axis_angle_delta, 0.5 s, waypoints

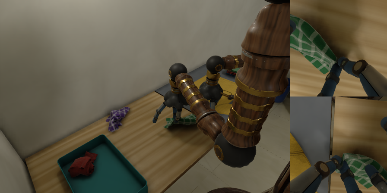R 416 -118 92, 3 1 -100, 64 77 3, 0, tips 0 -6 181, 115 0 177, 0 11 184, -115 0 177. L 489 50 93, 4 -1 -100, -84 54 -4, 0, tips 0 11 182, 116 0 177, -2 -5 182, -115 0 177. Base. Camera -43 625 778, 67 -48 -57, -63 -78 -8

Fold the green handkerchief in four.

right position: -0.7 7.0 7.0; rotation: 0.09 -0.22 -0.97 23.5; gripper: 0.1; thumb: 0.0 3.8 -2.7; index: 0.0 0.0 0.0; middle: 0.0 -5.4 -4.4; ring: -0.1 0.0 0.0
left position: -4.5 8.8 7.0; rotation: -0.08 -0.20 0.98 25.1; thumb: 0.0 -3.9 -3.0; index: 0.0 0.0 0.0; middle: 0.2 5.0 -4.2; ring: 0.0 0.0 0.0
base: 0.0 0.0 0.0
